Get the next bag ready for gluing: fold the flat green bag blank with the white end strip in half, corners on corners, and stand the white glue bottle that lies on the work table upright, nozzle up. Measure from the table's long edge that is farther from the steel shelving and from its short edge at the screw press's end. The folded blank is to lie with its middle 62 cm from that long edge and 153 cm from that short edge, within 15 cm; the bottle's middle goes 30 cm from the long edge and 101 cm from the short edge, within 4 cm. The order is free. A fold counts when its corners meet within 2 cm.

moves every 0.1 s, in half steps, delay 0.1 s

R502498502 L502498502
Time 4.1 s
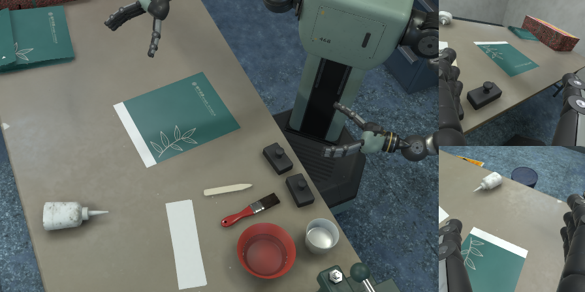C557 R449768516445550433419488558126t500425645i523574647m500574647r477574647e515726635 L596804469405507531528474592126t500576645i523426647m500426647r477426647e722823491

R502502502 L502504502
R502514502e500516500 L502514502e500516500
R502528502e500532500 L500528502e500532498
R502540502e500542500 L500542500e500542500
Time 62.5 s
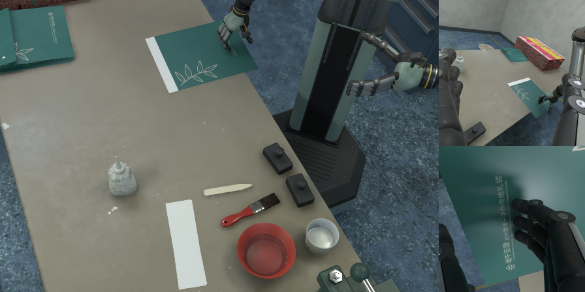C557 R526853599471595488412468465084t500408636i523509646m500510646r477509646e493727619 L596733469405507531528474592126t500576645i523426647m500426647r477426647e722752491

R505512509488502532500
R505512507486500534500
R505510507486500534500
R505510507488500534500e597554533
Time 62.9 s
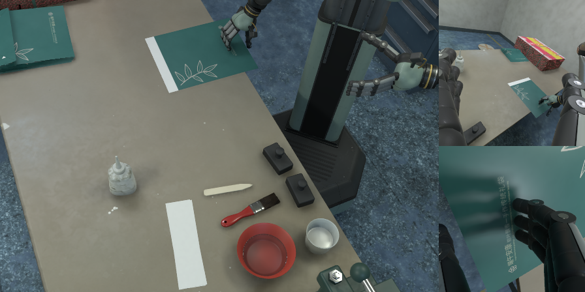C557 R526854600449583479423445469085t500408636i523510647m500511647r477511647e511741628 L596733469405507531528474592126t500576645i523426647m500426647r477426647e722752491

R505510505488502534500e605546532
R504508503486502534500e612538531
R505508505488500532500e618528530
R503506506491500527500e603520522
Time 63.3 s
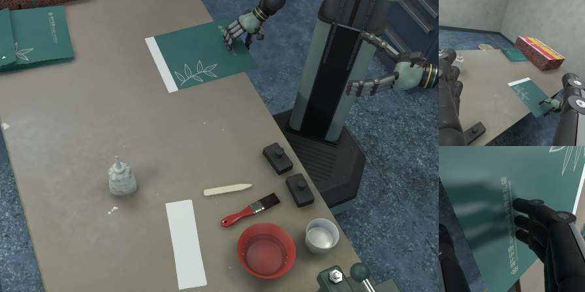C557 R527855600432568472437427475085t500408636i523510647m500511647r477511647e534749634 L596733469405507531528474592126t500576645i523426647m500426647r477426647e722751491

R503504506492502521500e582516510
R500502504
R498500502498500502500
hold
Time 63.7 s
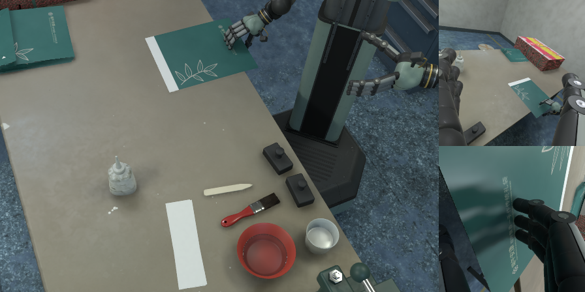C557 R527855601426560471444420478084t500409636i523510647m500510647r477510647e545751635 L596733469405507531528474592126t500576645i523426647m500426647r477426647e722752491

hold
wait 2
R500502500
R498504500
hold
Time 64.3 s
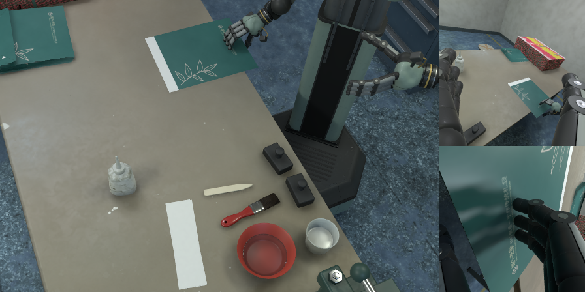C557 R527855601426560470444420478084t500409636i523510647m500510647r477510647e545751635 L596733469405507531528474592126t500576645i523426647m500426647r477426647e722752491

hold
Rt500509506m500496499
Rt500511505m500489494
Rt500513507m500489495
Rt500528512m500490495
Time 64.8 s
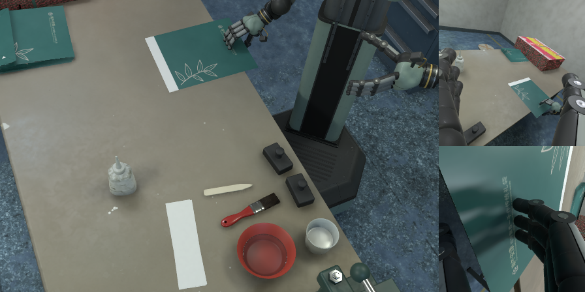C557 R527855601426560470444420478075t500416641i523510647m500509646r477510647e545751635 L596733469405507531528474592126t500576645i523426647m500426647r477426647e722752491

Rt500530510m500490494
Rt500531508
Rt500532505m500490494
Rt500532501
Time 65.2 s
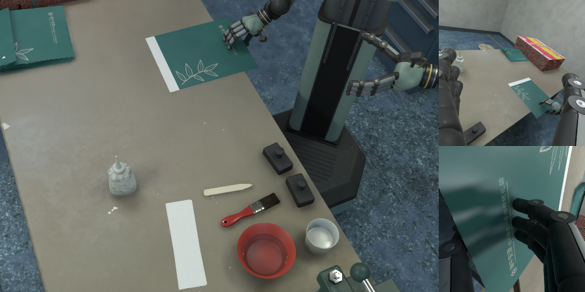C557 R527855600426560470444420478044t500446651i523510647m500507644r477510647e545751635 L596733469405507531528474592126t500576645i523426647m500426647r477426647e722752491

Rt500532499
Rt500525497
Rt500520495
Rt500514494
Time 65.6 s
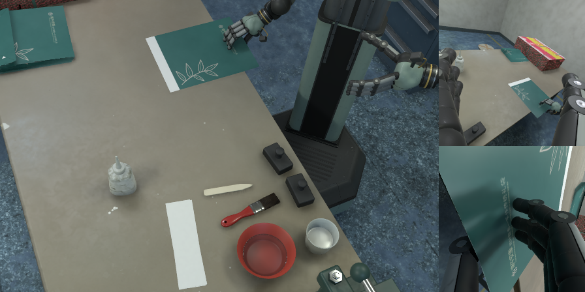C557 R527855600426560470444420478011t500478651i523510647m500507643r477510647e545751635 L596733469405507531528474592126t500576645i523426647m500426647r477426647e722752491

Rt500512494
Rt500513492i500508500r500508500
Rt500515490
Rt500516488i500509500r500509500
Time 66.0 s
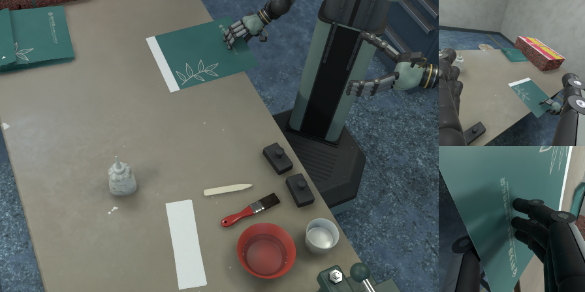C557 R527855601426560470444420478001t500489645i523515647m500507642r477515646e545751635 L596733469405507531528474592126t500576645i523426647m500426647r477426647e722752491

Rt500519487i500506500r500507500
Rt500521485
Rt500518490
Rt500508497m500489497
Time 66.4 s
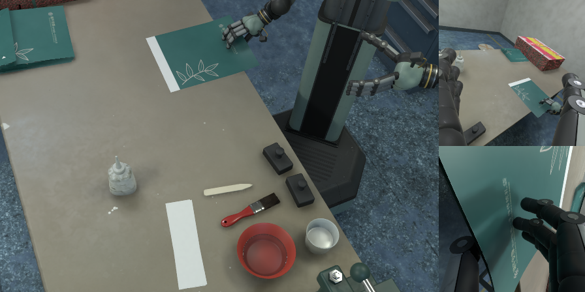C557 R527855601426560470444420478000t500491643i523521647m500509642r477521647e545751635 L596733469405507531528474592126t500576645i523426647m500426647r477426647e722752491

Rt500504499m500489497
Rt500504500
Rt500504499m500489496
Rm500489496
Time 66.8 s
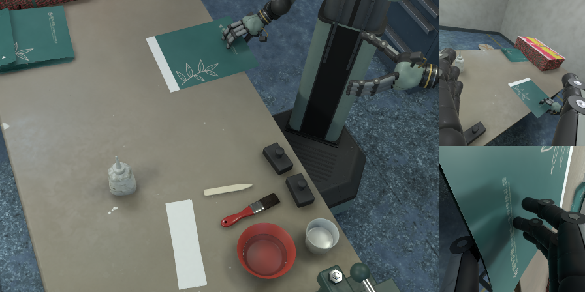C557 R527855601426560470444420478001t500489645i523521647m500508643r477522647e545751635 L596733469405507531528474592126t500576645i523426647m500426647r477426647e722752491

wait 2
R498498500 L498496502
R498486500e504486500 L498486502e500484500
R498470500e506468499 L500468500e502464500
R500458502t500508497e502458500 L500456500e502456500
